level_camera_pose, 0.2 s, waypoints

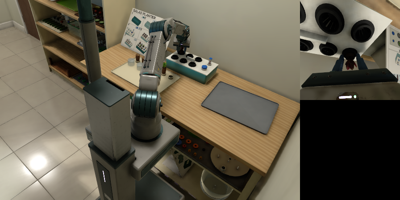R 253 797 1465, 13 88 45, -97 2 24, 38. Base. Camera 906, 2 66 75, 100 -4 0
R563699616513588545403502524038 B500500500

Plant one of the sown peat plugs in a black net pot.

R563691616
